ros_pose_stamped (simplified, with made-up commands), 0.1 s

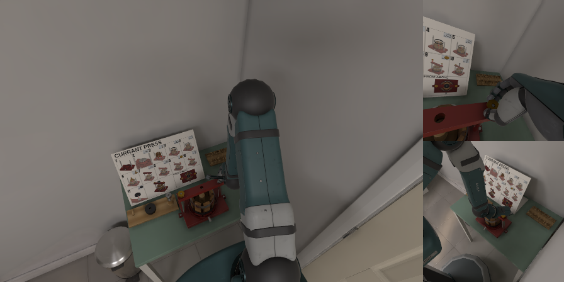R 493 -96 204, 18 23 -96, 80 -60 1, 18, tips 14 32 123, 24 62 124, 6 68 124. Base. Camera 15 143 1014, 64 -26 -72, -38 -93 0
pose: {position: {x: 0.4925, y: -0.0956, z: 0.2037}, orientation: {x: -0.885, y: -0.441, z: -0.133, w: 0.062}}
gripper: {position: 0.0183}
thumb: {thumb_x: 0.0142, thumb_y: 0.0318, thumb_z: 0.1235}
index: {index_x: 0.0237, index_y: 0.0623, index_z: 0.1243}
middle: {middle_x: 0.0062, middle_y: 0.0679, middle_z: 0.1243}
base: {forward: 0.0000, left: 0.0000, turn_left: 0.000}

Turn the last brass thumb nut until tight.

pose: {position: {x: 0.4924, y: -0.0959, z: 0.2032}, orientation: {x: -0.846, y: -0.528, z: -0.066, w: 0.036}}
gripper: {position: 0.0194}
thumb: {thumb_x: 0.0142, thumb_y: 0.0297, thumb_z: 0.1235}
index: {index_x: 0.0237, index_y: 0.0643, index_z: 0.1243}
middle: {middle_x: 0.0061, middle_y: 0.0699, middle_z: 0.1244}
base: {forward: -0.0001, left: 0.0000, turn_left: -0.001}
